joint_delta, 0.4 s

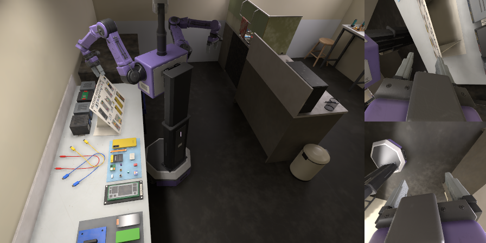R joints 112 20 -106 116 -146 107 8, 78 -613 325, 0 0 -100, 0 -100 0, 94. L joints 156 3 -10 105 32 -97 121, 385 297 311, -48 -12 -87, 84 21 -50, 56. Torso joints 831. Base. Camera -898 846 1154, 46 -54 -71, -72 -69 6

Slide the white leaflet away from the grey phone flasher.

R500500500500501500500500 L536555375548505535537500 B500500500
